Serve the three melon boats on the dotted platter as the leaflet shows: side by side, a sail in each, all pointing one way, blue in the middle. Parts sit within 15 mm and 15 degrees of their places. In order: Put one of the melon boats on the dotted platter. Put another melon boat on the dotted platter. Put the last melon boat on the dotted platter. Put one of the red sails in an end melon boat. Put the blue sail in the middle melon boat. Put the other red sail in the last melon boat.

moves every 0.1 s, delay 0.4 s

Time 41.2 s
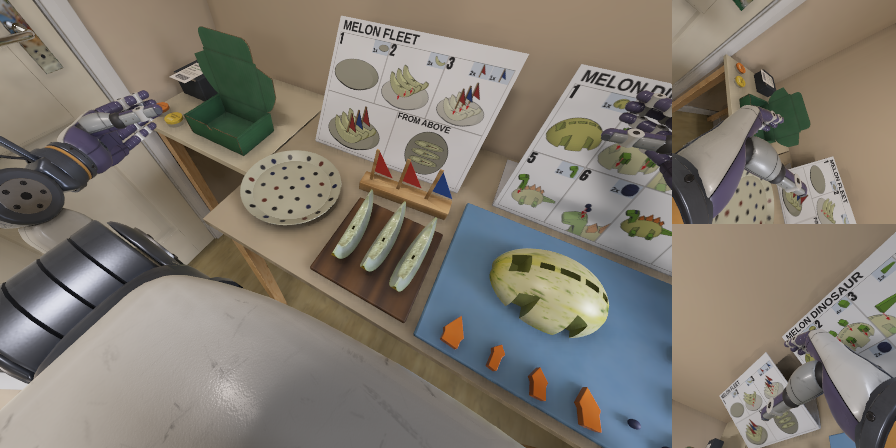C556 R603553332434504575575497567096t515488623i521606624m504606625r487607622l472604602e625596210 L421560350575492566562474426096t515512623i521394624m504394625r487393622l472396602e435631277

hold
R500497500 L500497500
R500491500e500491500 L500491500e500491500
R500482500e500482500 L500482500e500482500
R500475500e500476500 L500475500e499476501
R500473500e501476502 L500473500e496476503
R500475500e501477501 L500475500e497477502
R500478500e500478500 L500478500e499478500
R500482500e499480498 L500482500e503480497
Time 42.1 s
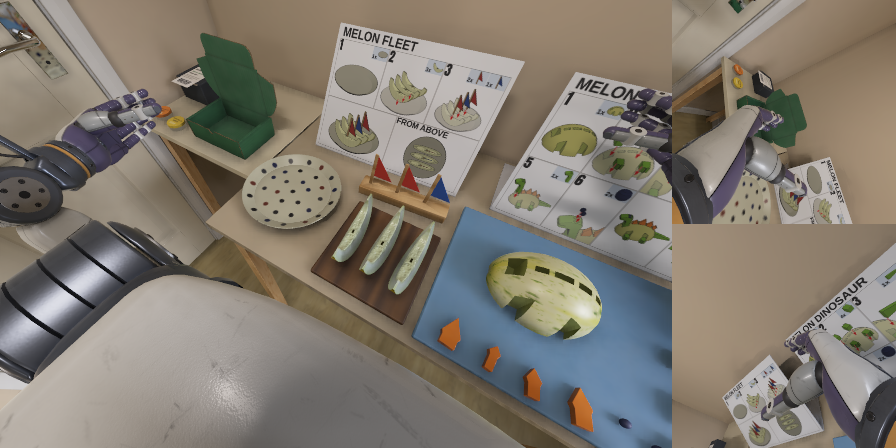C556 R603552332434504575575497567096t515488623i521606624m504606625r487607622l472604602e625597210 L421560350575492566562474426096t515512623i521394624m504394625r487393622l472396602e434632277

R500489500e498485497 L500489500e507485496
hold
L500500500
hold
hold
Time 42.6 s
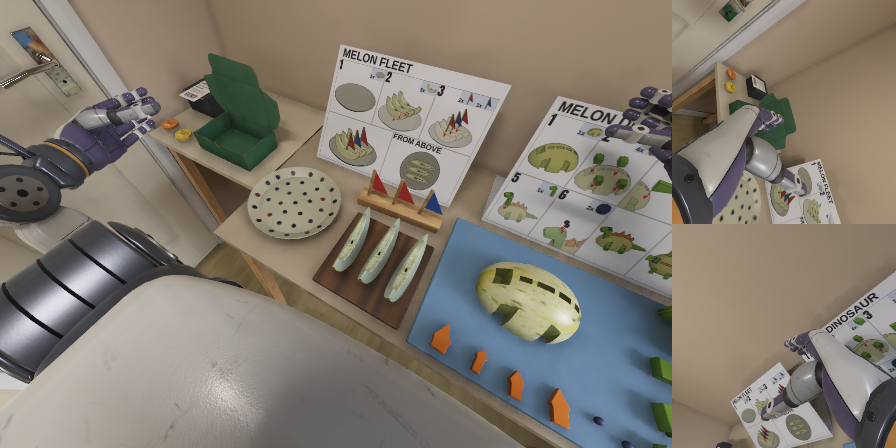C555 R603552332434504575575497567096t515488623i521606624m504606625r487607622l472604602e625596210 L421560350575492566562474426096t515512623i521394624m504394625r487393622l472396602e434631277

hold
hold
B500495505
B500485513
R501500499 B500473522
B500463530
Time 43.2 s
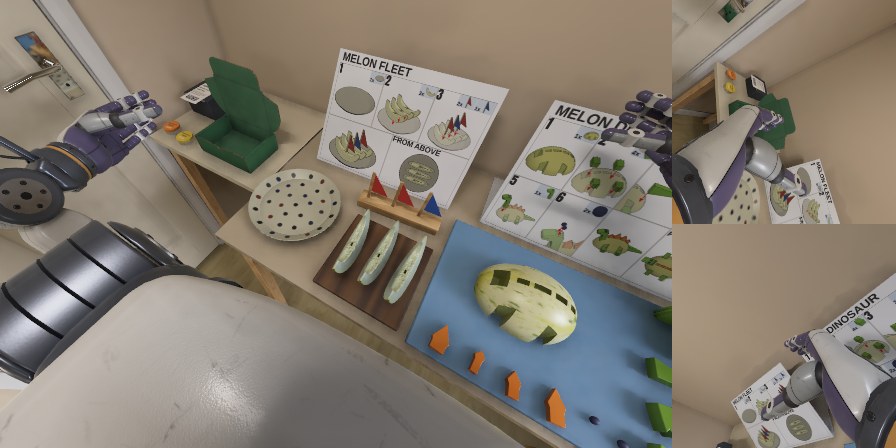C555 R603553332434504575575497567096t515488623i521606624m504606625r487607622l472604602e625596210 L421560350575492566562474426096t515512623i521394624m504394625r487393622l472396602e435631277

B499454538
B497447544
B495441549
B492437552
B489435555
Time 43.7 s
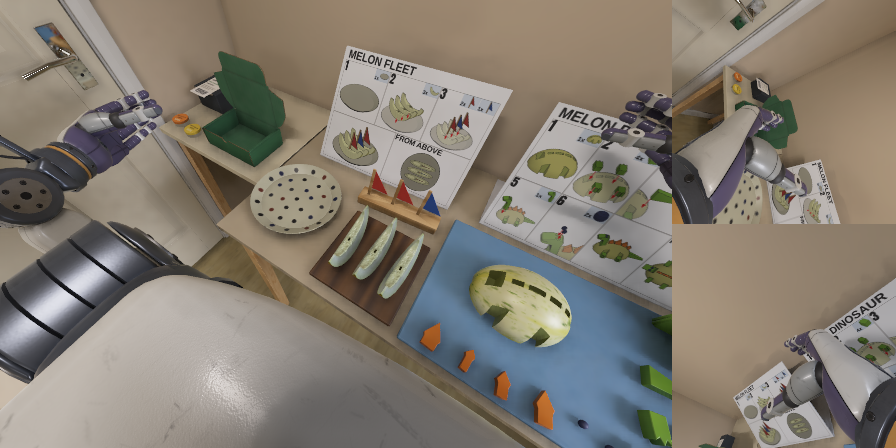C556 R603552332434504575575497566096t515488623i521606624m504606625r487607622l472604602e626596210 L421561350575492566562474426096t515512623i521394624m504394625r487393622l472396602e435631277

B487434556
B485436555
B483440551
B482446547
B482454542
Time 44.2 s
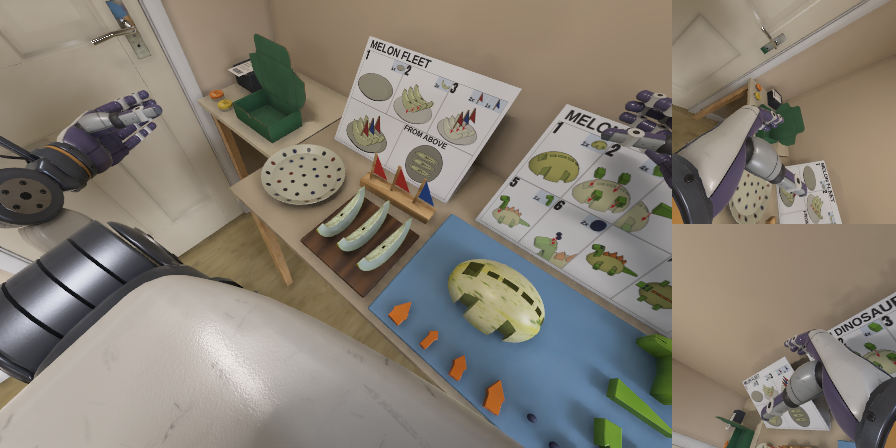C555 R603553332434504575575497567096t515488623i521606624m504606625r487607622l472604602e625596210 L421560350575492566562474426096t515512623i521394624m504394625r487393622l472396602e434631277

B484462535
B487471527
B490481518
B495490509
hold
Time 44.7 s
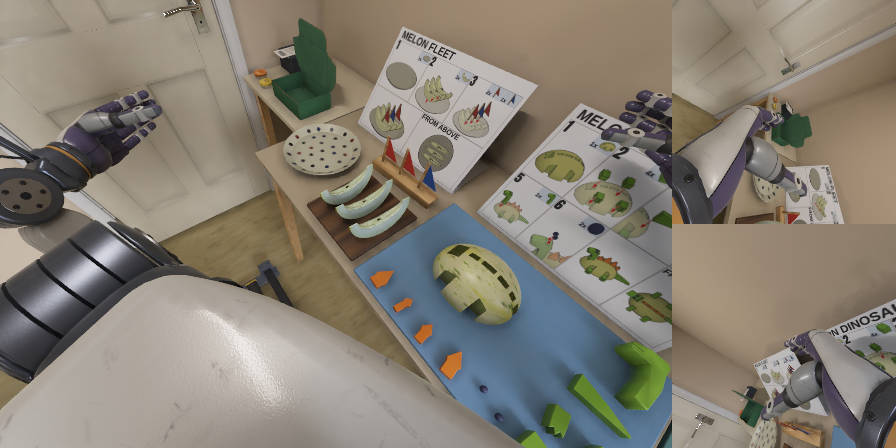C555 R603553332434503575575497567096t515488623i521606624m504606625r487607622l472604602e625596211 L421560350575492566562474426096t515512623i521394624m504394625r487393622l472396602e434631277

hold
hold
hold
hold
hold
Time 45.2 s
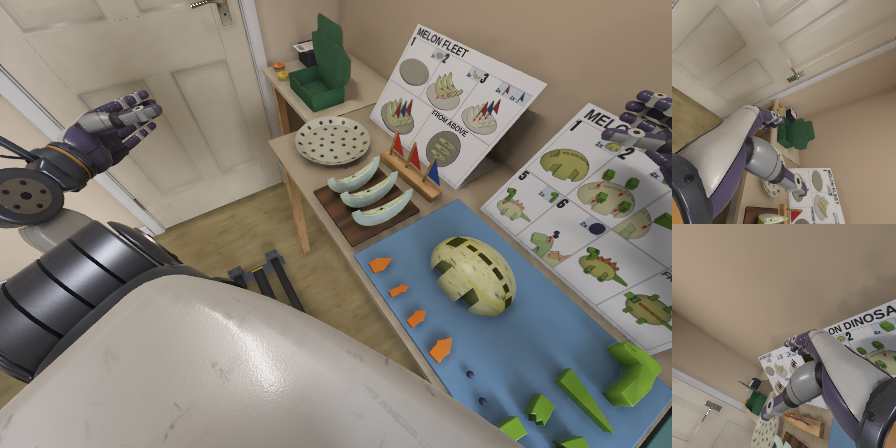C555 R603552332434504575575497567096t515488623i521606624m504606625r487607622l472604602e625596210 L421560350575492566562474426096t515512623i521394624m504394625r487393622l472396602e434631277

hold
hold
hold
hold
Lr500503501
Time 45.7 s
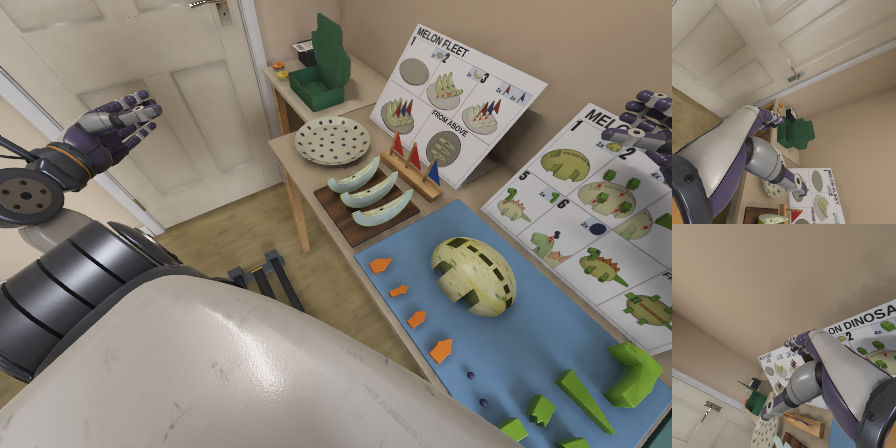C556 R603553332434504575575497567096t515488623i521606624m504606625r487607622l472604602e625596210 L421560350575492566562474426096t515512623i521394624m504394625r487393622l472396602e434631277

Li501500500m501500500r500525500l501510505
Li502500500m502500500r501555484l504540505
Lr502560458l507562484
Li502500500r502539446l506553457
Lr502514464l503526456
Lr501502487l500503472
Lr500500498l500500493
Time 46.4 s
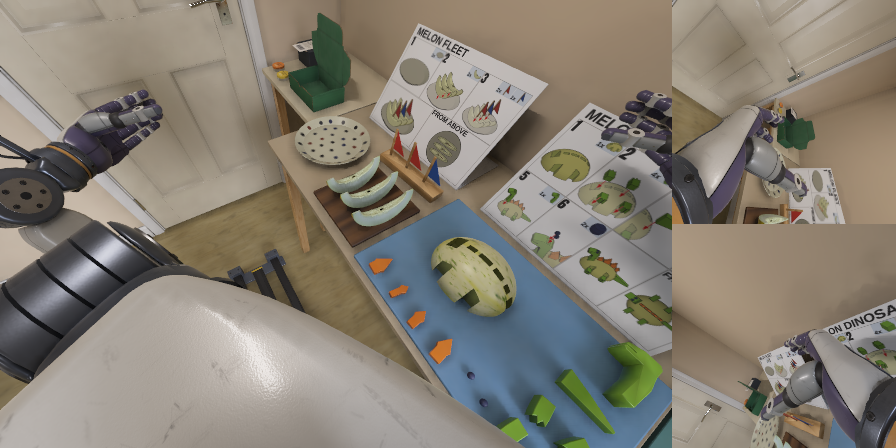C556 R603552332434504575575497567096t515488623i521606624m504606625r487607622l472604602e625596210 L421560350575492566562474426096t515512623i522395624m505394625r488434615l474422610e434631277

Lr500500496l501499496
L502500501500501501500
L505499503501503502500r500500498l501500498
L509499506502505503500r500500499l500500499
L514498509503507505500e502499510
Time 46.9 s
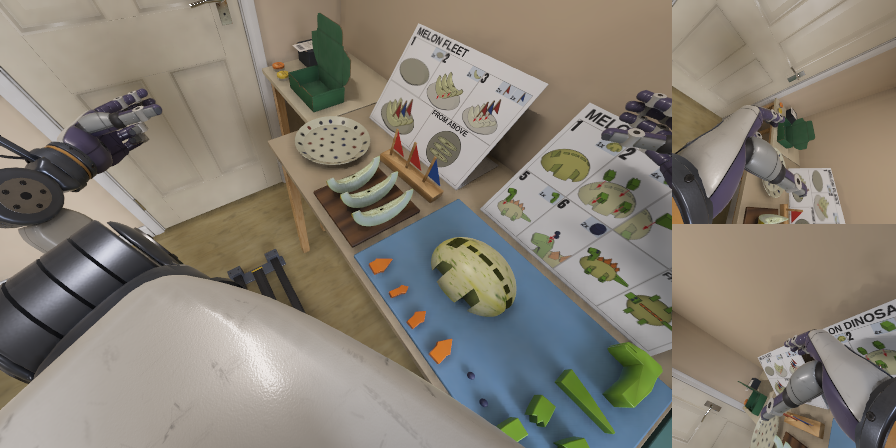C556 R603552332434504575575497567096t515488623i521606624m504606625r487607622l472604602e625596210 L421560350575492566562474426096t515512623i524395624m506394625r490460570l478462562e434631277

L520497512504510507500e503498515
L526496514506512509500e502497517
L530495515508514510500e502496518
L534494515509516512500e501495521
L539492515511518514500e501493523
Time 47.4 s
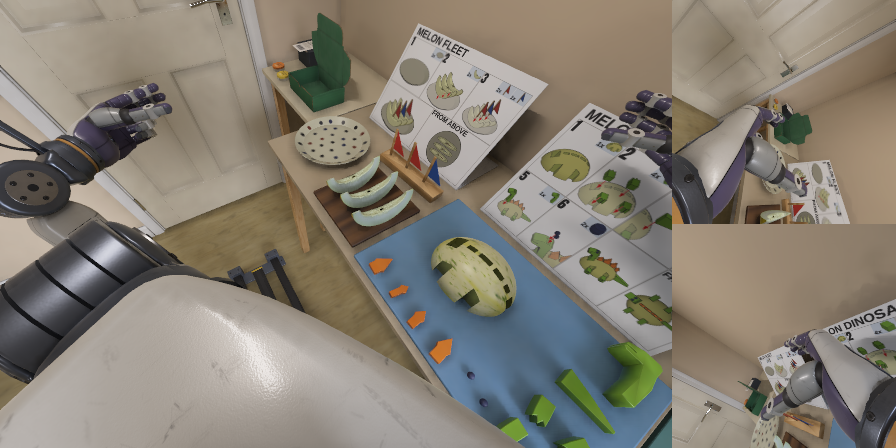C555 R603552332434504575575497567096t515488623i521606624m504606625r487607622l472604602e625596210 L426560353580495559557480420096t515512623i524395624m506394625r490460567l479461560e434631279

L544492515513520515500e502492525
L548492514515521516500e503490527
L551491512517522517500e502489529
L553491510520523518500e502487530
L555492507522524519500e502485531
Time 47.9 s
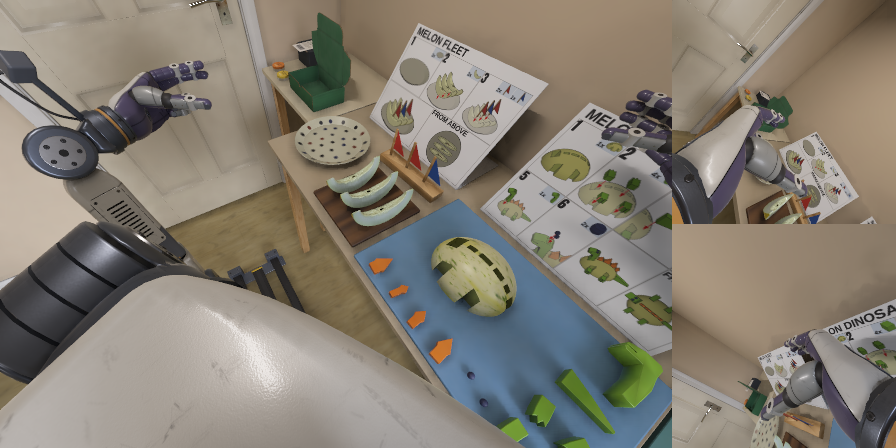C556 R603552332434504575575497566096t515488623i521606624m504606625r487607622l472604602e625596210 L444557360594507534534504406096t515512623i524395624m506394625r490460566l479461560e435629289

L556494504524524519500
L556496502525524518500
L555498500526524517500
L554501498528525517500
L552504496529525517500e501476528
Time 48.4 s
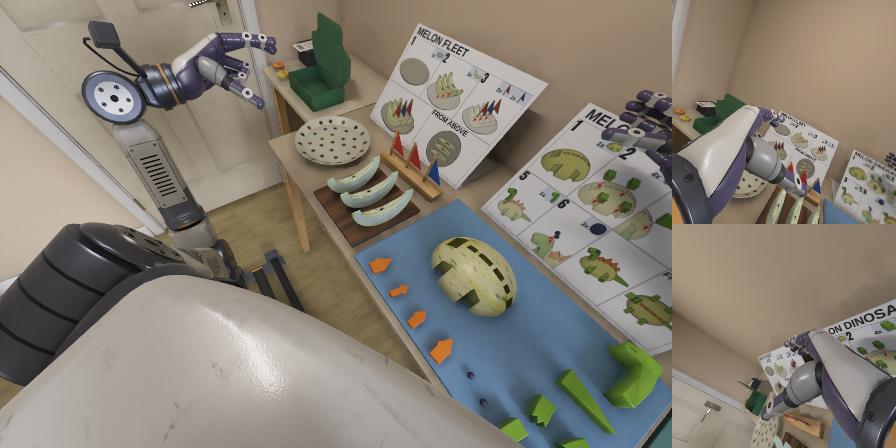C556 R603552332434504575575497566096t515488623i521606624m504606625r487607622l472604602e625596210 L472554364594533500486540409096t515512623i524395624m506394625r490460566l479461560e436622304

L548508496528525515500e498475526
L543511496528525514500e497475524
L539515496527524513500e498475523
L535518498526524512500e497474521
L529521500524523510500e496474519
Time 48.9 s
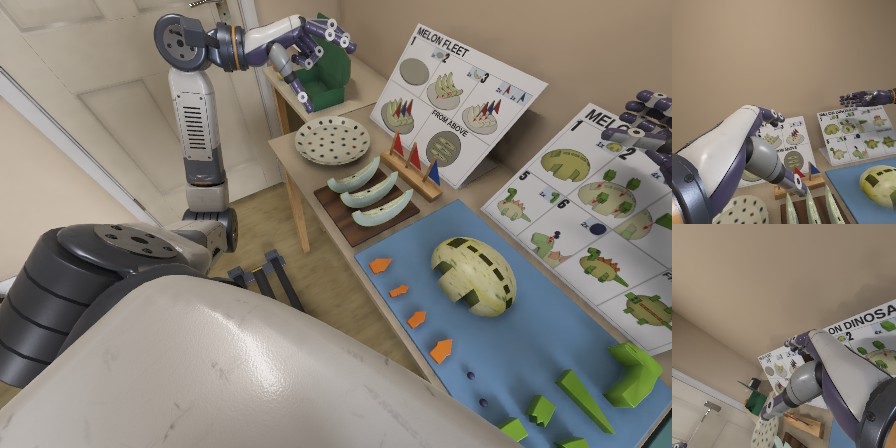C556 R603553332434504575575497566096t515488623i521606624m504606625r487607622l472604602e625596210 L499556364574566486436561453096t515512623i524395624m506394625r490460566l479461560e437612320

L523523502523522509500e495474516
L518525503521521509500e494475514
L514526506519520508500e495475513
L509527508518519507500e494476511
L504527510516518506500e493477509
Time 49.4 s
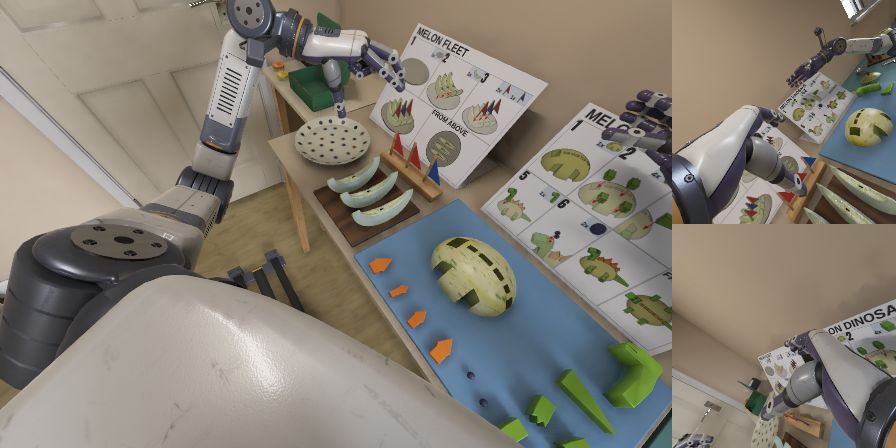C556 R603552332434504575575497566096t515488623i521606624m504606625r487607622l472604602e625596210 L516565363551586493416552514096t515512623i524395624m506394625r490460566l479461560e435597332

L499526511514517505500e492478508
L496525512512515505500e491480506
L494523512511513504500e493482505
L492521512510511503500e494484504
L490519512508510503500e494486503
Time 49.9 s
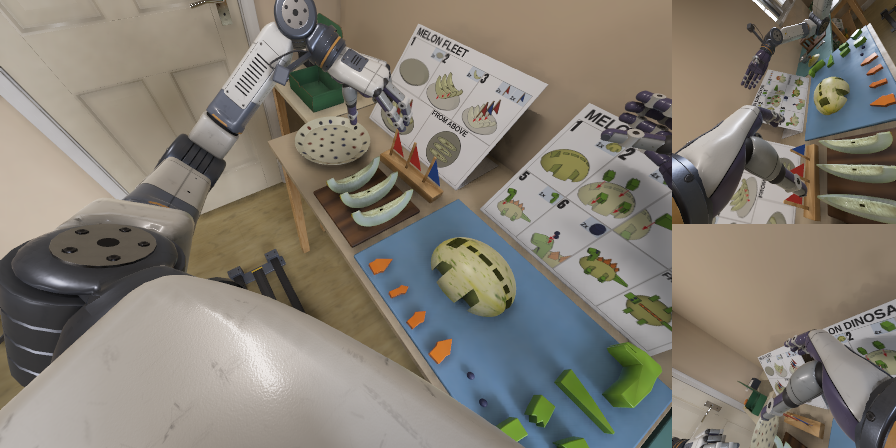C556 R603553332434504575575497566096t515488623i521606624m504606625r487607622l472604602e625596210 L521580368539592507422529556096t515512623i524395624m506394625r490460566l479461560e432585338

L490516511507509503500e494485503
L490514510506508502500e495488502
L491512508504506502500e496491501
L492510507503505502500e496493500
L494507506503503501500e497494501
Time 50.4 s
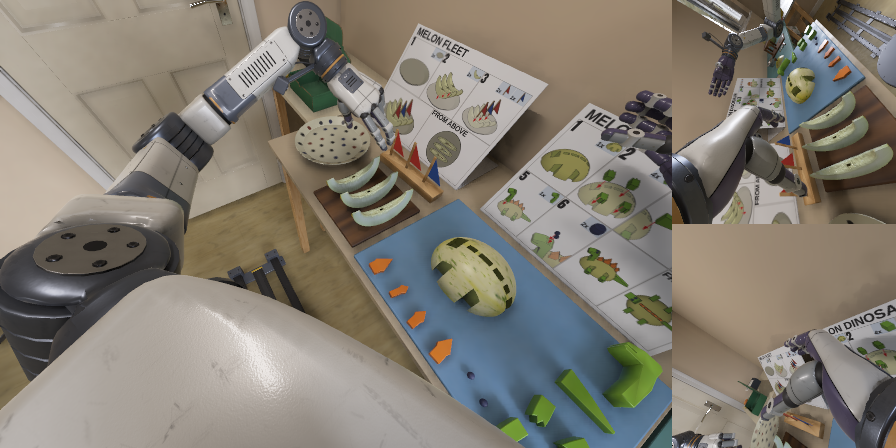C555 R603553332434504575575497567096t515488623i521606624m504606625r487607622l472604602e625596210 L517591374535593515435512575096t515512623i524395624m506394625r490460566l479461560e428576340

L496505504502502500500e497496500
L497502502501501500500
hold
L500500500
hold
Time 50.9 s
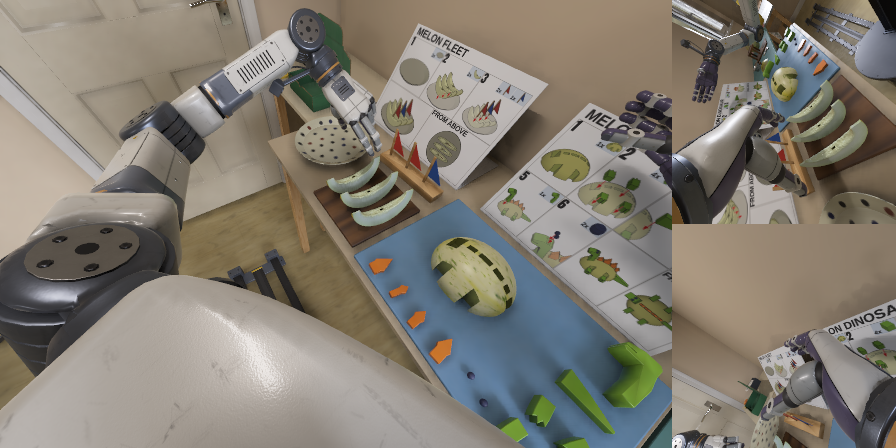C556 R603552332434504575575497567096t515488623i521606624m504606625r487607622l472604602e625596210 L513596378534592518442505582096t515512623i524395624m506394625r490460566l479461560e426571341

hold
L500509500t500497501i500504501m500504500
L500517500t500488501i500515501m500512500
L500522500m500512500
L500521500t500487500i500511500m500512500
L500522500t500489500i500511500m500512500
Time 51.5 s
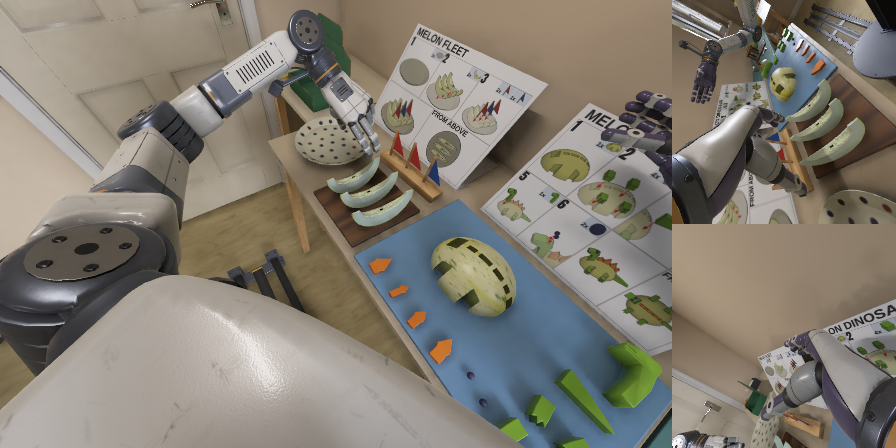C556 R603553332434504575575497567096t515488623i521606624m504606625r487607622l472604602e625596210 L513597378534592519443504582096t515512623i524395624m506394625r490460566l479461560e426571341

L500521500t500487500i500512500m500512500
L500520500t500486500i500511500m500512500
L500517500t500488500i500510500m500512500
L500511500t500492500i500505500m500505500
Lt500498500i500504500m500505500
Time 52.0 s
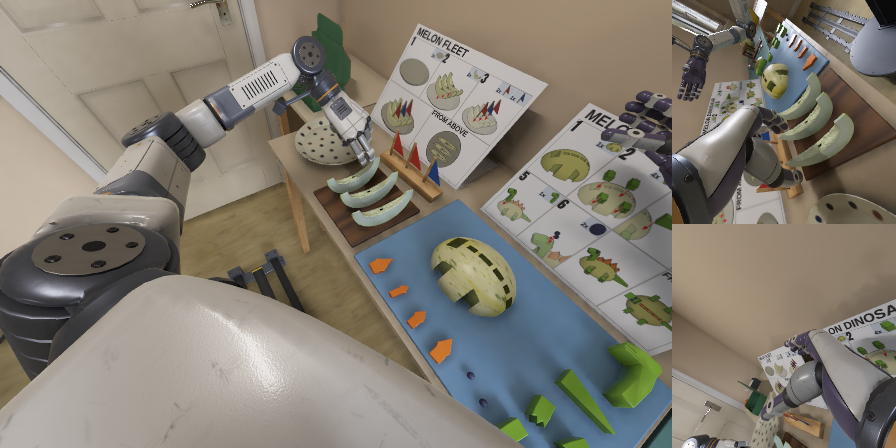C556 R603553332434504575575497567096t515488623i521606624m504606625r487607622l472604602e625596210 L512608378534592518443505582066t515494624i524415626m506412625r490460566l479461560e425575340

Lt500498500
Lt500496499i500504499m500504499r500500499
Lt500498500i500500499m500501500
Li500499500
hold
